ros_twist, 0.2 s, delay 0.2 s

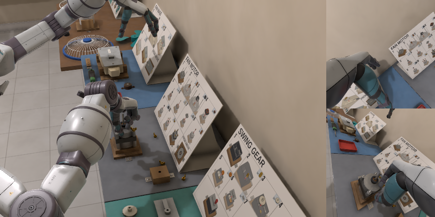R 653 -13 122, 3 4 -100, 63 77 5, 12, tips 21 30 153, 25 70 151, 9 55 93. L 707 396 323, 0 0 -100, -100 0 0, 119, tips 22 14 152, 30 -130 154, 6 -130 154. Camera 737 -1275 1004, 3 84 -54, 100 -5 -2

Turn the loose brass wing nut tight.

right_twist: {linear: {x: 0.013, y: -0.028, z: -0.003}, angular: {x: 0.00, y: 0.00, z: 0.00}}
right_gripper: {position: 0.034}
right_thumb: {thumb_x: 0.000, thumb_y: 0.000, thumb_z: 0.000}
right_index: {index_x: -0.007, index_y: 0.031, index_z: -0.007}
right_middle: {middle_x: 0.000, middle_y: 0.000, middle_z: 0.000}
left_twist: {linear: {x: 0.001, y: -0.002, z: 0.000}, angular: {x: 0.00, y: 0.00, z: 0.00}}
left_gripper: {position: 0.119}
left_thumb: {thumb_x: 0.000, thumb_y: 0.000, thumb_z: 0.000}
left_index: {index_x: 0.000, index_y: 0.000, index_z: 0.000}
left_middle: {middle_x: 0.000, middle_y: 0.000, middle_z: 0.000}
